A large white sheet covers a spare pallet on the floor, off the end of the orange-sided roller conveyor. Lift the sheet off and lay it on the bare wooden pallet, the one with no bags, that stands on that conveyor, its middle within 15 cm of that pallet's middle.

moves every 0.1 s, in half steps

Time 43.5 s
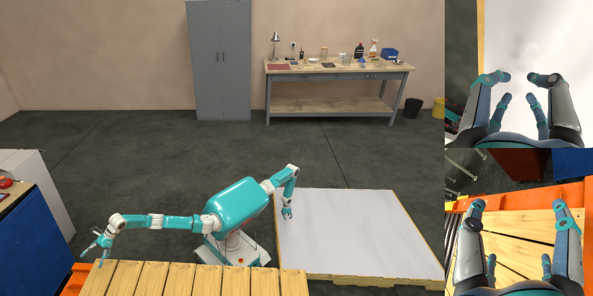C533 R323804480442570458552571547126t500427623i572500623m500572623r428500623e384814548 L623971699509600501560493580041t500527623i527500623m500473623r473500623e623845704

L534552500499500512500
L534550500499500510500
L522542500
L508534501500502502500
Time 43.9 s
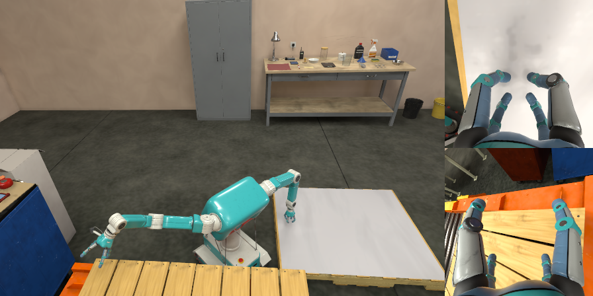C533 R323804480442570458552571547126t500427623i572500623m500572623r428500623e384814548 L629982699502600500561499579041t500527623i527500623m500473623r473500623e626856699

L500526500
L498522500
L500516502
L500512500
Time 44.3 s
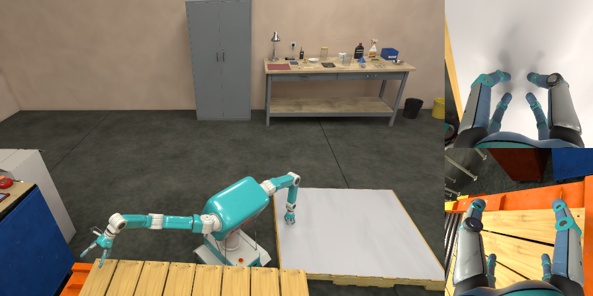C533 R323804480442570458552571547126t500427623i572500623m500572623r428500623e384814548 L629988699502600500561499579041t500527623i527500623m500473623r473500623e625861698

L500506500
hold
hold
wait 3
L500498502
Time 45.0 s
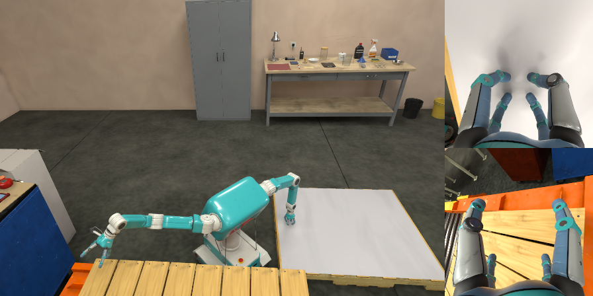C533 R323804480442570458552571547126t500427623i572500623m500572623r428500623e384814548 L629989699502600500561499579041t500527623i527500623m500473623r473500623e625862698

hold
hold
hold
L500504502
L500510500
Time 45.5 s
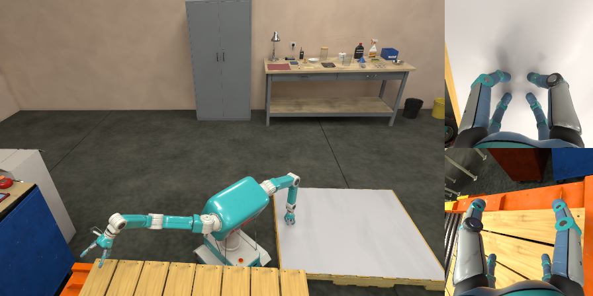C533 R323804480442570458552571547126t500427623i572500623m500572623r428500623e384814548 L629989699502600500561499579041t500527623i527500623m500473623r473500623e625863698

L500508500
hold
hold
L488506501
L474506502
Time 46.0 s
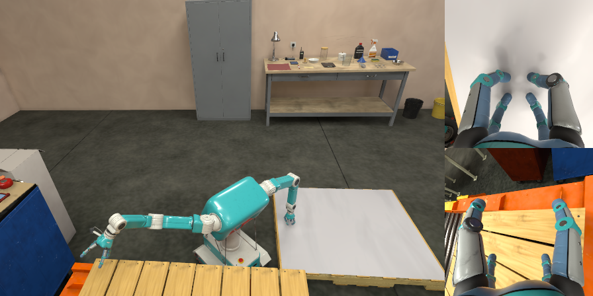C533 R323804480442570458552571547126t500427623i572500623m500572623r428500623e384814548 L629989699502600500561499579040t500527623i527500623m500473623r473500623e625863698

L460508503m500500501
L454508501
L448508500
L444508502i501500501m500498502
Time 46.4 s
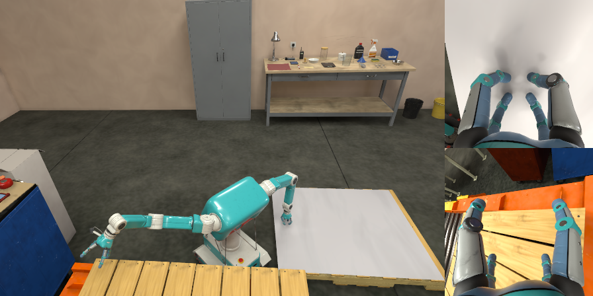C533 R323804480442570458552571547126t500427623i572500623m500572623r428500623e384814548 L620989700502600500561499579039t500527623i526500623m500475622r473500623e621863702

L446508502
L448508502
L456508501m500497502
L464508501m500496502
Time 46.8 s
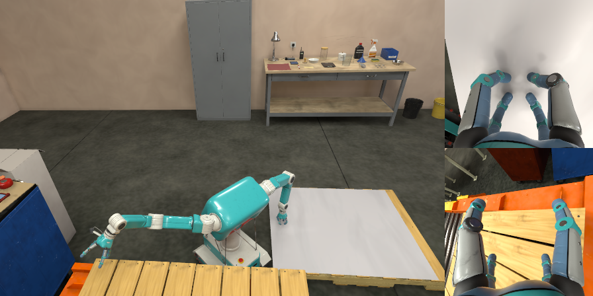C533 R323804480442570458552571547126t500427623i572500623m500572623r428500623e384814548 L612989701502600500561499579038t500527623i526500623m500475622r473500623e617863706

L474508500i502500502
L484506499m500495503
L492500497m500494503
L492490497i503500502
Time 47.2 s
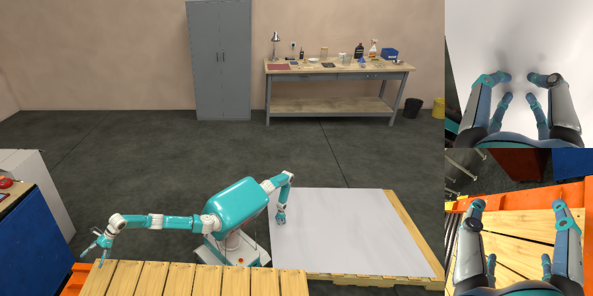C533 R323804480442570458552571547126t500427623i572500623m500572623r428500623e384814548 L609989701502600500561498579038t500527623i525500623m500476623r473500623e615863707

L494474498m500493502
L500462500i501500500m500498500
L500472500i499500499m500502499
Lm500503498
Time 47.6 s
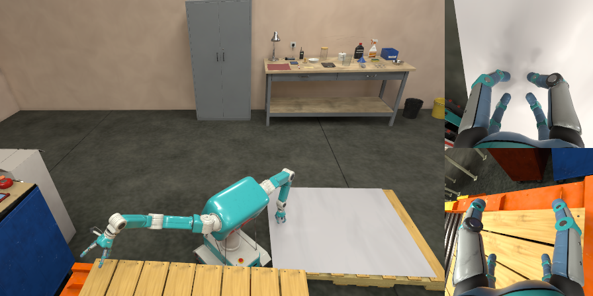C533 R323804480442570458552571547126t500427623i572500623m500572623r428500623e384814548 L608984701502600500561499579043t500527623i528500624m500471625r473500623e616858708

Li499500499
hold
L498498500t500503500i504500500m500496500r496500500
L484496501501502492500t500512500i512500500m500488500r488500500
L466492502499506484500i512500500m500488500r488500500
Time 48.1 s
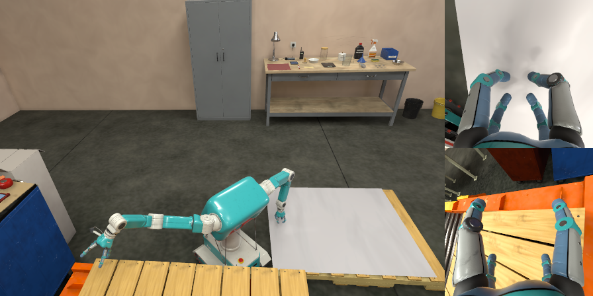C533 R323804480442570458552572547126t500427623i572500623m500572623r428500623e384814548 L607983701504600500562497579047t500530623i530500624m500470623r470500623e615858709

L450490504500508476500
L444488504500510470500e421514544
L438486504500510466500e413516542
L436486503500510466500e409518536
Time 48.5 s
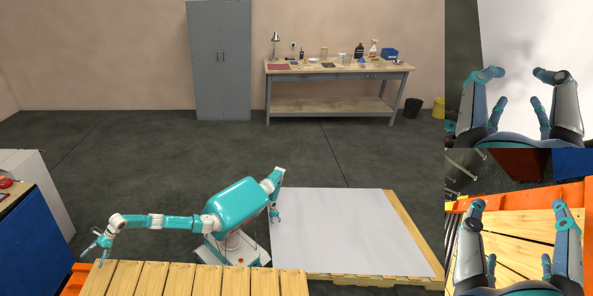C533 R323804480442570458552571547126t500427623i572500623m500572623r428500623e384814548 L595981702525597499565484574065t500539623i539500623m500461623r461500623e599860719

L436486503500510466500
L438488504500510466500
L440488504500510466500
L444492504500510466500
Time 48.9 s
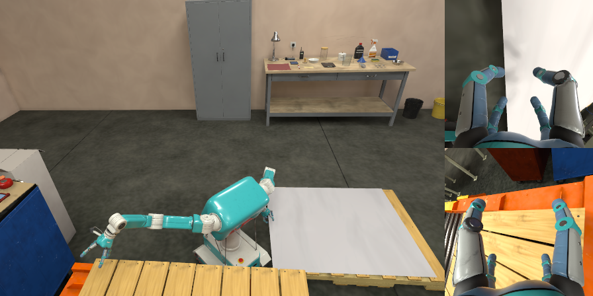C533 R323804480442570458552571547126t500427623i572500623m500572623r428500623e384814548 L583978703548587497564467570065t500539623i539500623m500461623r461500623e579864724

L452508503500508468500
L462524501500506470500
L480538501500504476500
L494546500499502482500
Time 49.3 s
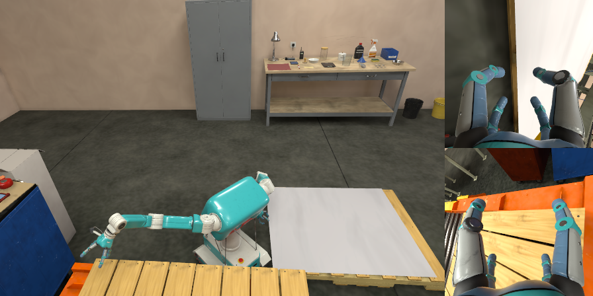C533 R323804480442570458552571547126t500427623i572500623m500572623r428500623e384814548 L575983703566575495558453567065t500539623i539500623m500461623r461500623e563875720

L500542500499500488500
L502530500501500492500
L502516500500500496500
hold
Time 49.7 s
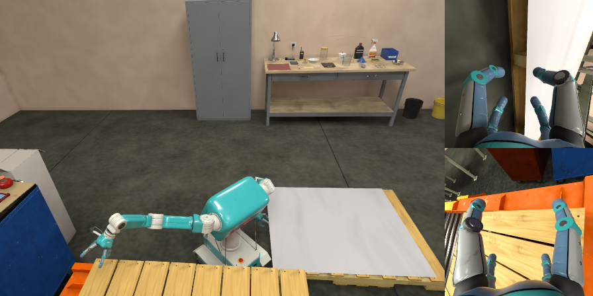C533 R323804480442570458552571547126t500427623i572500623m500572623r428500623e384814548 L575990703571570494555450567065t500539623i539500623m500461623r461500623e560883715

hold
hold
L512500501t500495500i495500500m500505500r505500500
L526502500
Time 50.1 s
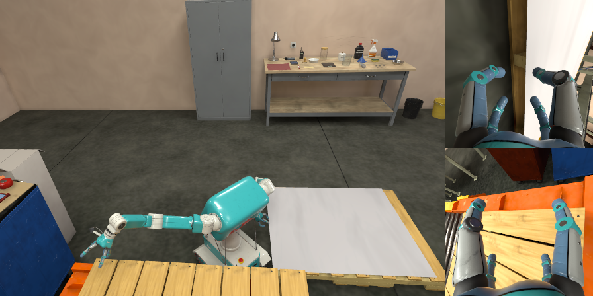C533 R323804480442570458552571547126t500427623i572500623m500572623r428500623e384814548 L577990703571570494555450567061t500537623i537500623m500462623r463500623e560883715

L536502499t500495500i495500500m500505500r505500500
L540502497t500494500i494500500m500505500r505500500
L540504497t500494500i494500500m500505500r505500500
L534502498t500494500i494500500m500505500r505500500
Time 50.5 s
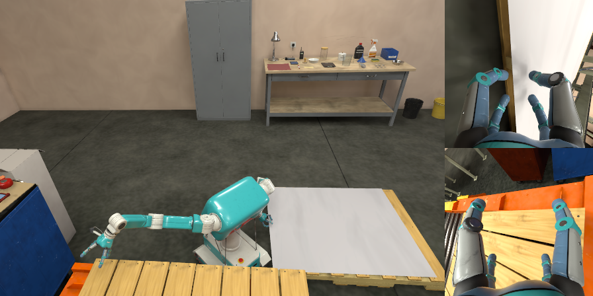C533 R323804480442570458552571547126t500427623i572500623m500572623r428500623e384814548 L586991703571570494555450567049t500530623i531500624m500468623r468500623e565883715

L526500500t500494500i494500500m500505500r505500500
L520500499t500494500i494500500m500505500r505500500
Lt500494500i494500500m500505500r505500500
Lt500494500i494500500m500505500r505500500
